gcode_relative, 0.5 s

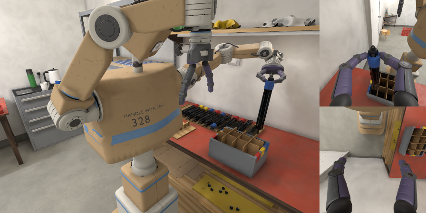R 282 34 1269, 0 0 -100, 0 100 0, 126, tips 0 -74 146, 0 74 147. L 357 472 1234, 28 -92 -27, -96 -29 0, 25, tips 0 23 145, 0 -19 146. Base. Camera 589 -401 1447, -69 62 -39, 68 73 -4

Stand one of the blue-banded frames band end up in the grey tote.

T2 G91 G1 X4.2 Y4.4 Z-0.1 A0.4 B0.4 C1.5 S11.0
